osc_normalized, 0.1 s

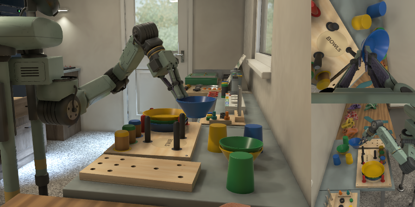R 627 -61 189, 42 -39 -82, 60 -56 58, 7. Base. Camera 501 -1107 351, 5 98 -18, 100 -5 -1

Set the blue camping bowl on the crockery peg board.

[-0.091, 0.100, 0.000, 0.004, 0.000, -0.071, 1.00, 0.000, 0.000, 0.000]
